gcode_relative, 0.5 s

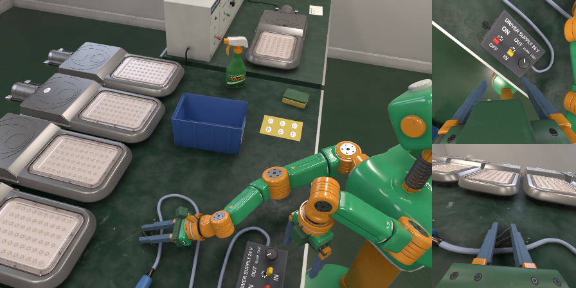R 654 -309 13, 75 -54 -39, -58 -81 1, 27. L 380 -9 135, 0 0 -100, 0 -100 0, 80. Camera 765 233 878, -37 -61 -70, -87 49 3

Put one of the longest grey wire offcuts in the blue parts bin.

T1 G91 G1 X13.3 Y3.5 Z0.2 A-0.3 B0.5 C7.0 S27.3
